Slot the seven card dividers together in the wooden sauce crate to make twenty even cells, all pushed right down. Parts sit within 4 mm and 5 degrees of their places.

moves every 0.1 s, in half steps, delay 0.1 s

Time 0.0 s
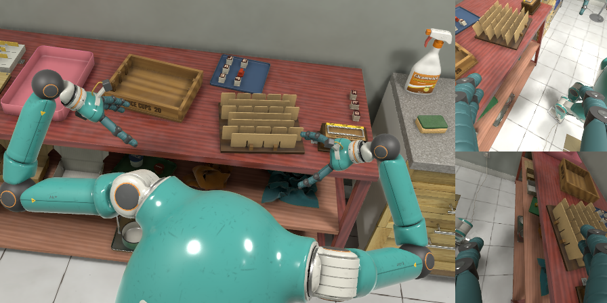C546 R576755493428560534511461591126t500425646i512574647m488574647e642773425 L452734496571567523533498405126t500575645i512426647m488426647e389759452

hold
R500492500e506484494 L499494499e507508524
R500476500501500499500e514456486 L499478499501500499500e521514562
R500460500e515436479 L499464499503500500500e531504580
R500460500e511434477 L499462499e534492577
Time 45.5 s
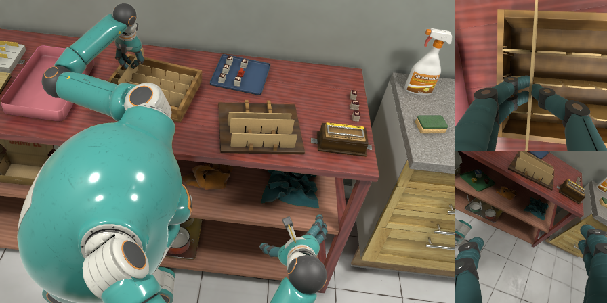C546 R560747422505560580589460524126t500425646i512574647m488574647e518757331 L434775613498597523597508476000t500507645i512493647m488493646e395741542

L500526500
L500522500
L500512500
hold
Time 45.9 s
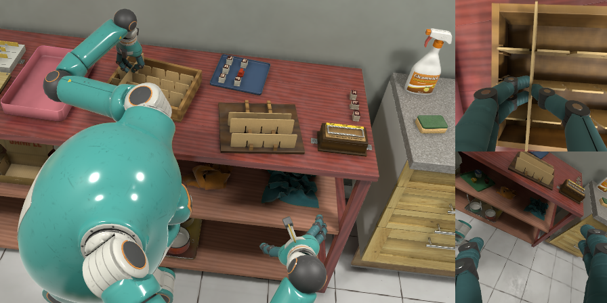C546 R560747422505560580589461524126t500425646i512574647m488574647e518757331 L434777613498597523597508476000t500506645i512493647m488493646e396743541

hold
L500504500t500484492i500516492m500514493
L500500500t500494498i500506498m500505498
Lt500501500i500499500m500499500
L500500500t500502500i500498500m500498500
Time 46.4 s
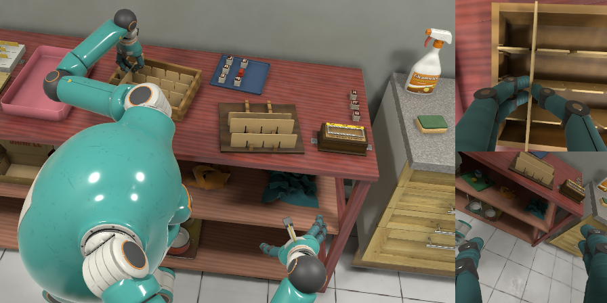C546 R560747422505560580589461524126t500425646i512574647m488574647e518757331 L434777613498597523597508476000t500507645i512492647m488492646e395742541

L499498501t500503500i500497500m500497500
L497494500t500504500i500497500m500497500
L496488501t500513500i500488499m500488500
L493484502t500520500i500481499m500481500
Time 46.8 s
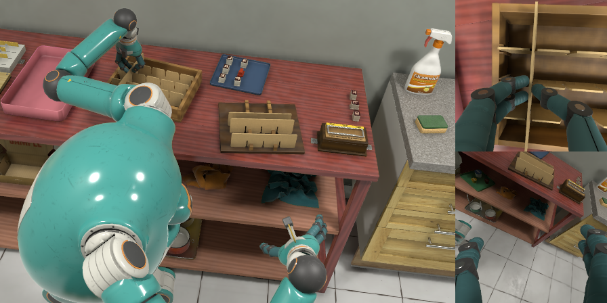C546 R560747422505560580589461524126t500425646i512574647m488574647e518757331 L434776613498597523597508476006t500511645i512488647m488488646e395742541

L492482503500500497500t500522500i500479499m500480500
L490480502
L489482503499500496500
L486486503i500497500
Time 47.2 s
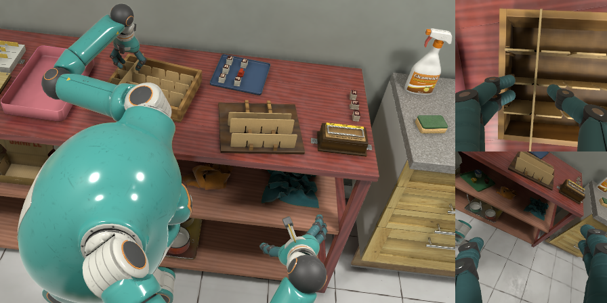C546 R560747422505560580589461524126t500425646i512574647m488574647e518757331 L431772614500597523597506476050t500534645i512467646m488467646e395739541

L486492503499500496500
L485498504499500496500
L485500504499500496500
L486500503500500497500
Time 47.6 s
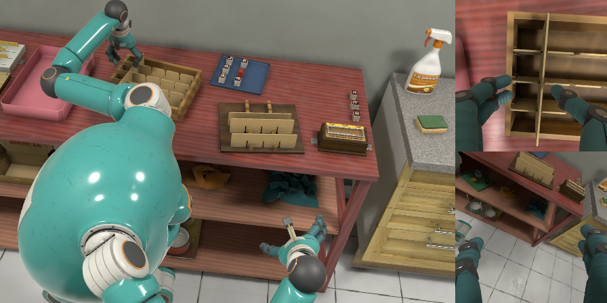C546 R560747422505560580589461524126t500425646i512574647m488574647e518757331 L429771614503598522597503476052t500535645i512466646m488466646e394739540

L486500503500500497500
L489502503500500497500
L492504503500500497500e501510499
L494504500
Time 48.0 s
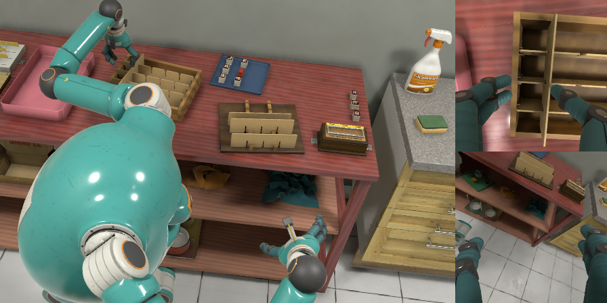C546 R560747422505560580589461524126t500425646i512574647m488574647e518757331 L426771615505598521597501476052t500535645i512466646m488466646e394740539

L497504500
L500508500
L500520500
L500530500
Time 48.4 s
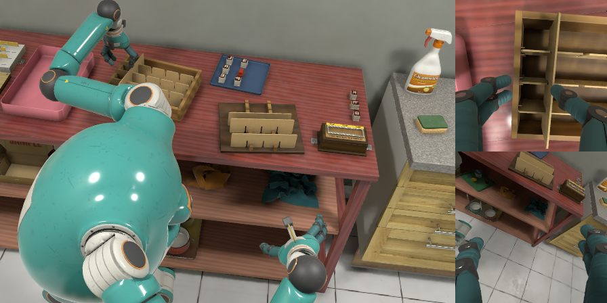C546 R560747422505560580589461524126t500425646i512574647m488574647e518757331 L426773615505598521597500476052t500535645i512466646m488466646e394741539

L500534500
L500534500
L500522500
Lt500501501
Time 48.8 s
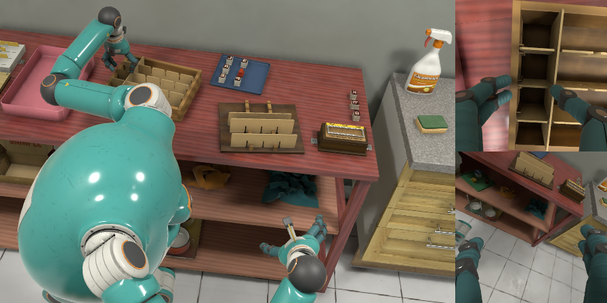C546 R560747422505560580589460524126t500425646i512574647m488574647e518757331 L426779615506597522597500476050t500534644i512466646m488466646e394744538

hold
Lt500503502
L499510501
L499502501
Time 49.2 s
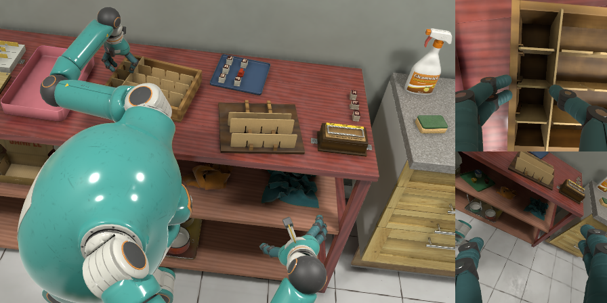C546 R560747421505560580589461524126t500425646i512574647m488574647e518757331 L425778615506597522597499476050t500534645i512466646m488466646e394744538

L500490500
L507464501500502503500t500503501e502482513
L518442501500506503500t500496500i500504500m500504500e503472520
L547446504501512504500t500487499i500512500m500512500e509468531
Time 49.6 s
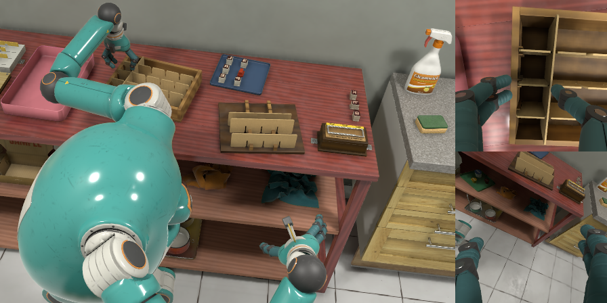C546 R560747422505560580589460524126t500425646i512574647m488574647e518757331 L428770615505598521596501473049t500534646i512468646m488468646e394740540

L578460506503520508500e520468548
L599478504504524515500t500487499i500511500m500512500e528476555
L606492500506526520500t500489500i500511500m500511500e533480558
L605498496510528521500t500494498i500504499m500504499e538480556
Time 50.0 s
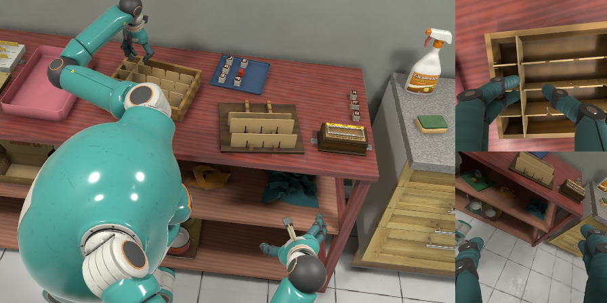C546 R560747422505560580589460524126t500425646i512574647m488574647e518757331 L447766616499597524590511458022t500520645i512480646m488481647e400735551

L602500493513528524500t500498500i500502500m500502500e539478555
L600502489514526522500t500497499i500502499m500502499e546476556
L602502484513526521500t500488496i500509497m500510497e553478557
L604502479512530517500t500500501i500501500m500500501
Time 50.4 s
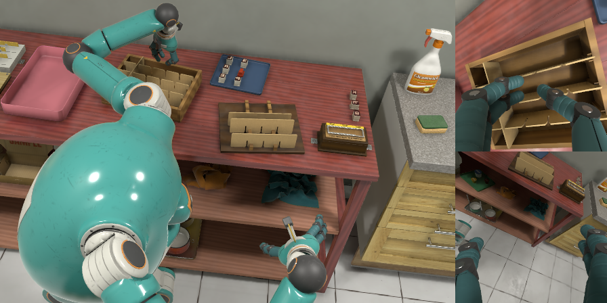C546 R560747422505560580589461524126t500425646i512574647m488574647e518757331 L469766614489593535576531443011t500513644i512485645m488486645e410729563

L606500474509530511500t500494498i500505499m500505499
L604500470504530504500t500505503i500498502m500498502
L603500466500532500500t500497499i500502500m500503499
L601500462499532499500t500504502i500499502m500498501
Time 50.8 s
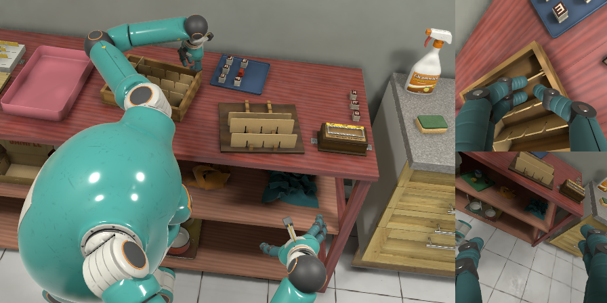C546 R560747422505560580589461524126t500425646i512574647m488574647e518757331 L492766608493591541559537429008t500512644i512486646m488487646e424726574

L597500458499530499500
L596500453493530496500i500499501
L595500451487530493500
L588498449481530490500
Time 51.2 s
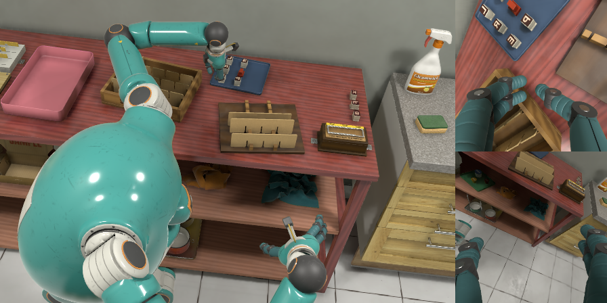C546 R560747422505560580589461524126t500425646i512574647m488574647e518757331 L516766596506593535540530413011t500515645i512486647m488486646e438724580

L581498448477528489500
L577498447473526490500
L577500444473526490500
L577500441476528493500
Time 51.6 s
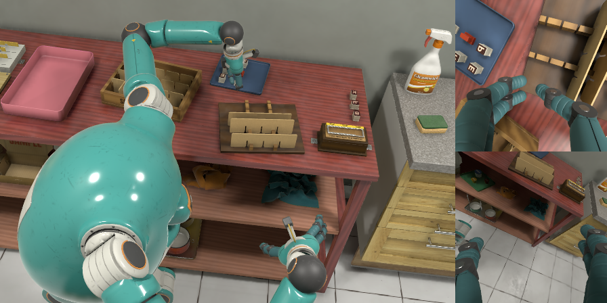C546 R560747422505560580589461524126t500425646i512574647m488574647e518757331 L532766585517597517525513404012t500515645i512486647m488486646e450725584

L574502438479528496500
L564506443484524496500
L550510451490518499500
L532512467496512499500
